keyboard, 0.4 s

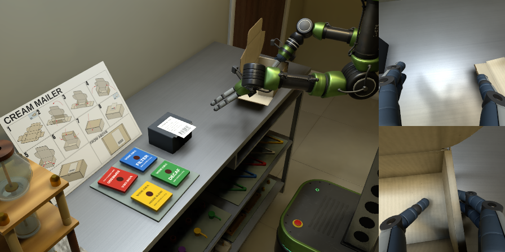R 375 864 1609, -39 87 29, 48 -7 87, 46, tips 0 -32 145, 12 31 146, -12 31 146. L 146 804 1259, -49 77 40, 71 9 70, 126, tips 0 75 145, 12 -74 147, -12 -74 147. Base. Camera 891, 0 59 80, 100 0 0

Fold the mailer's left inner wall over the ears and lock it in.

R> d2 f8 s3 e1 l2 L> a8 f52 i2 e5 j1
